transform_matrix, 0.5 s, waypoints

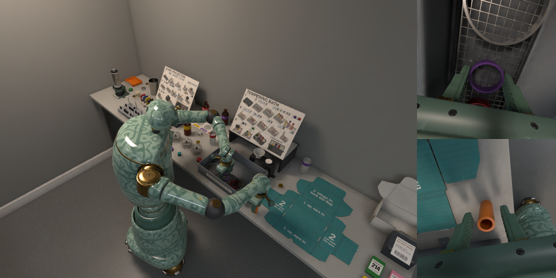R 618 -185 844, 0 0 -100, -68 -74 0, 44. L 462 41 835, -1 0 -100, 70 71 0, 52. Base. Camera 342 -961 2008, 2 76 -65, 100 -2 0
right matrix: 0.735 -0.678 0.001 0.618 -0.678 -0.735 -0.002 -0.185 0.002 0.000 -1.000 0.844; gripper: 0.044
left matrix: -0.712 0.702 -0.010 0.462 0.702 0.712 0.004 0.041 0.010 -0.005 -1.000 0.835; gripper: 0.052
base: 0.000 0.000 0.000

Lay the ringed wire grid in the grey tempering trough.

right matrix: 0.735 -0.678 0.007 0.617 -0.678 -0.735 0.008 -0.185 0.000 -0.011 -1.000 0.844
left matrix: -0.705 0.709 0.001 0.458 0.709 0.705 0.000 0.041 -0.001 0.001 -1.000 0.835; gripper: 0.042
